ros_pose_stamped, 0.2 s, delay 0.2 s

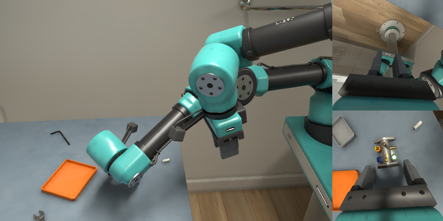R 742 35 55, -19 -54 -82, -95 33 0, 73. L 507 253 311, -22 -4 -97, 19 -98 0, 29. Camera 675 836 813, -6 -82 -57, -100 6 1
right_pose: {position: {x: 0.7421, y: 0.0351, z: 0.0555}, orientation: {x: 0.553, y: -0.777, z: 0.174, w: 0.244}}
right_gripper: {position: 0.0730}
left_pose: {position: {x: 0.5066, y: 0.2525, z: 0.3108}, orientation: {x: 0.989, y: 0.093, z: -0.114, w: 0.012}}
left_gripper: {position: 0.0285}

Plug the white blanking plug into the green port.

right_pose: {position: {x: 0.7414, y: 0.0344, z: 0.0295}, orientation: {x: 0.554, y: -0.777, z: 0.175, w: 0.243}}
left_pose: {position: {x: 0.5066, y: 0.2527, z: 0.3108}, orientation: {x: 0.989, y: 0.093, z: -0.114, w: 0.012}}
